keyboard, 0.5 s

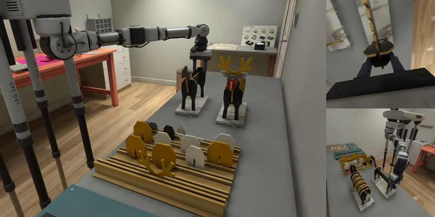R 203 331 1229, 0 100 -5, -93 2 37, 48. Base. Camera 493, -1 41 91, 100 2 0

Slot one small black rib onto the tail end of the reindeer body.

> a1 f15 s2 i1 l1 x10
